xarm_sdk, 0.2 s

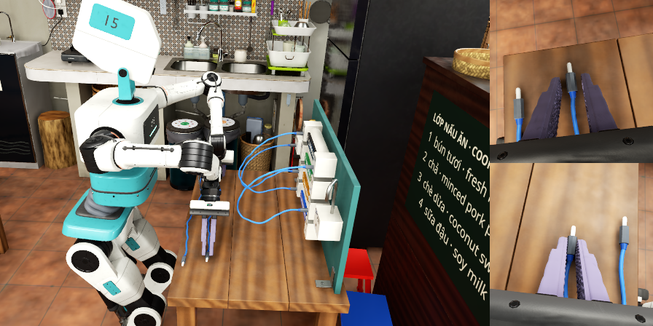R 365 -230 17, 2 -58 -81, -100 -3 0, 13. L 348 329 17, -2 57 -82, 100 3 0, 28. Base. Camera 494 -1317 885, -2 90 -44, 100 4 4
right.set_servo_cartesian([364.9, -229.8, 16.8, -179.9, -35.4, -88.3])
right.set_gripper_position(84)
left.set_servo_cartesian([348.1, 328.8, 16.7, 179.9, -34.7, 91.7])
left.set_gripper_position(186)
base.move(0.0, 0.0, 0.0)

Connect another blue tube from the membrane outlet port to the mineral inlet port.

right.set_servo_cartesian([366.8, -230.2, 14.8, -179.7, -35.3, -88.4])
right.set_gripper_position(0)
left.set_servo_cartesian([348.9, 328.9, 14.7, 179.9, -34.9, 91.5])
left.set_gripper_position(4)
base.move(0.1, 0.0, 0.0)
